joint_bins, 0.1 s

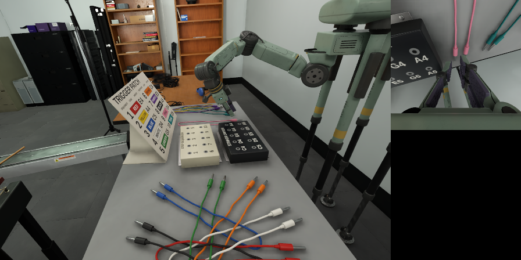R joints 17 115 -104 91 -49 104 61, 610 174 82, -42 -31 -85, 18 -95 26, 18. Torso joints 600. Base. Camera 579 1001 447, 22 -84 -49, -97 -22 -6

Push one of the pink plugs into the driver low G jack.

127 126 126 128 127 127 129 37 128 128 128 128
